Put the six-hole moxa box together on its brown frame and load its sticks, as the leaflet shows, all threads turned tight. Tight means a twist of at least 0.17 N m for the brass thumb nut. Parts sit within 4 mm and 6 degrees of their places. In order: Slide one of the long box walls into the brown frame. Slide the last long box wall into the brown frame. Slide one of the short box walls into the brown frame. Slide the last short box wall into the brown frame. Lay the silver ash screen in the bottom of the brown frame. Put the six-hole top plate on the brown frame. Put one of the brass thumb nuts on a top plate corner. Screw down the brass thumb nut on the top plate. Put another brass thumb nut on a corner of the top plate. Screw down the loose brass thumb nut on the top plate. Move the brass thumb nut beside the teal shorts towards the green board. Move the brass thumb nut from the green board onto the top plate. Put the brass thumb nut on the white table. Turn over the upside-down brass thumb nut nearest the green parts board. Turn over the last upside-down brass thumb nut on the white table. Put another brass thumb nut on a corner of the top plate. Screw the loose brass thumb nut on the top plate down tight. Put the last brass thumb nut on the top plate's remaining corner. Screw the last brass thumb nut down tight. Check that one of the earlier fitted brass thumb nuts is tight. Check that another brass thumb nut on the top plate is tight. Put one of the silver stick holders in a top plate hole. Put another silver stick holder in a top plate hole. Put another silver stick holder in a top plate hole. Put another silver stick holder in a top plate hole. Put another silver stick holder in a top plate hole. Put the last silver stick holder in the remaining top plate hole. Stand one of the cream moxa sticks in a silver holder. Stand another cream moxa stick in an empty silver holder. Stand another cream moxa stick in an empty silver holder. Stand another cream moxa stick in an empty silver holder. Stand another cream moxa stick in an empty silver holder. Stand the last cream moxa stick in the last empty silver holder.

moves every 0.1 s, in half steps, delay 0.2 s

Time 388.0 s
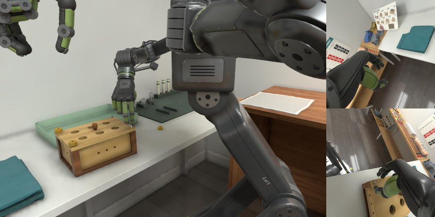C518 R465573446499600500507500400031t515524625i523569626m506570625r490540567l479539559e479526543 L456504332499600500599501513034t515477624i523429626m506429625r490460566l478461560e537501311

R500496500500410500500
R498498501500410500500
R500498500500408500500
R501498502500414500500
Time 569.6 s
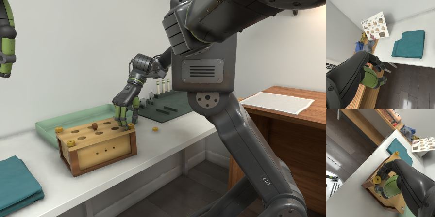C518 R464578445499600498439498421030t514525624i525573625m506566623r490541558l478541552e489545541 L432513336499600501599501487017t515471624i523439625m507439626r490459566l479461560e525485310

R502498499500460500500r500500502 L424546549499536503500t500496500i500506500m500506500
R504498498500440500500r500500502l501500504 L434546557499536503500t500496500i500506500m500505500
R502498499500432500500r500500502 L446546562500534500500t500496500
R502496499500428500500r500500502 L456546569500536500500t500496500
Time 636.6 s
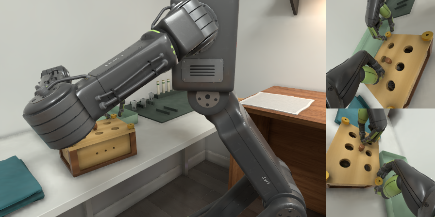C518 R445578471499600499402499478032t514523624i524570625m506570625r490540560l478540554e496540550 L426579437500600502505502400000t513457623i518450625m504452624r490457556l478459551e453534343

R501498502500436500500r500500502l500500502
R501498502500420500500m501500500r500500502l500500502
R501496502498422501500r500500502
R500496500498452501500r500500502
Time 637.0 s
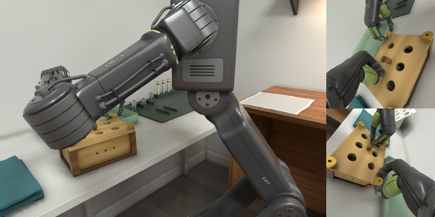C518 R445578472499600499415499448031t515524624i523570626m506570625r490540564l478539558e498536554 L426579437500600502505502400000t513457623i518450625m504452624r490457556l478459551e453534343

R500496500
R502498499
hold
hold
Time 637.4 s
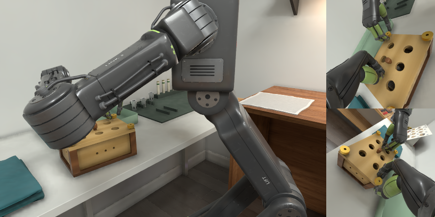C518 R445577472499600499433498426031t515524624i523570626m507570625r490540566l479539559e498530557 L426579437500600502505502400000t513457623i518450625m504452624r490457556l478459551e453534343

R502500499
R502502499t500505501i500495500m500495500
Rt500509501
Rt500504500i500494500m500494500
Rt500505500i500495500m500494500
Rt501512496i499495498m499495498r500500499l500500499
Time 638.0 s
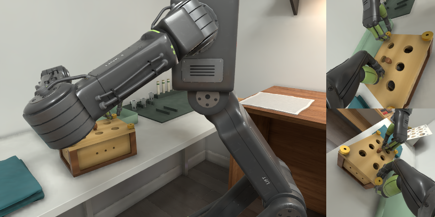C518 R445578472499600499433498426023t515528625i523566626m507566626r490540566l479539559e498530557 L426579437500600502505502400000t513457623i518450625m504452624r490457556l478459551e453534343

Rt502524491i499490496m499490495r500500497l500500497
Rt503529488i498487495m499488494l501500497
R500498500500508500500r500500497
R500498500500518500500t503529488i498486495m500487494r500500497l501501498
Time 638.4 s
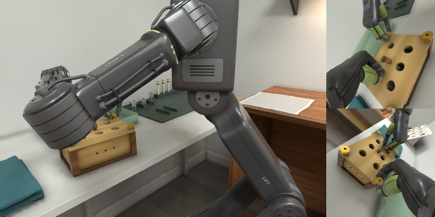C518 R445578472499600499433498426017t515531624i524563625m506563625r490540564l478539558e498530557 L426579437500600502505502400000t513457623i518450625m504452624r490457556l478459551e453534343

R500498500500528500500i498485495l501500498
R500498500500534500500t503528488i498486495r500500497l500500498
R500498500500534500500t504527489l500500498e495514489
R500498500500534500500t505525490i497488496m499488495r500501497l500500498
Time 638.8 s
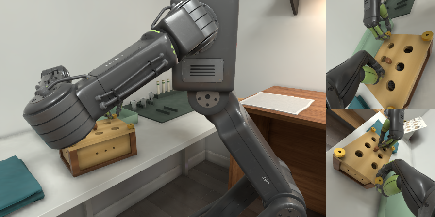C518 R445578472499600499422498437016t514532624i525563625m507563625r490540561l479540555e499532556 L426579437500600502505502400000t513457623i518450625m504452624r490457556l478459551e453534343

R500496500500536500500t506524491i497489497l500501498
R500496500501536502500t508522492i497490497m499489495l500501498
R498498501501536502500t509521492i497491497r499501499
R498498501500534500500t511520493i498492497m499489495r499501499l500501499
